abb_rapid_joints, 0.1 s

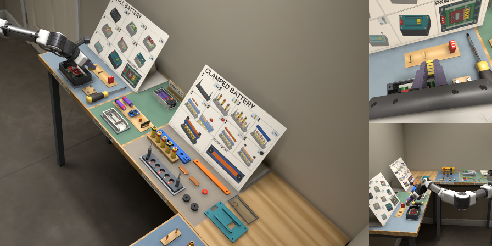R joints -49 90 88 106 -54 -66 120, 879 -54 80, 68 -7 -73, -9 -100 1, 15. Torso joints 570. Base. Camera 75 -1185 1111, 59 42 -69, 69 -70 17
MoveAbsJ [-48.5,90.1,88.2,106.3,-54.5,-66.3,120.1], vmax, fine, tool0;
g_MoveTo 14.9;
Set_torso [570.1];
Set_base [0.0,0.0,0.0];

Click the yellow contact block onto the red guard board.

MoveAbsJ [-54.5,92.1,88.0,113.7,-55.9,-67.3,118.4], vmax, fine, tool0;
g_MoveTo 0.0;
Set_torso [562.6];
